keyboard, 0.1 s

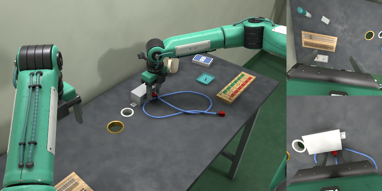R 47 704 880, -1 100 0, 67 0 74, 46. L -214 502 472, 0 100 0, 67 0 74, 110. Camera 741, 0 63 78, 100 0 0

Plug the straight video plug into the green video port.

R> d1 r6 s1
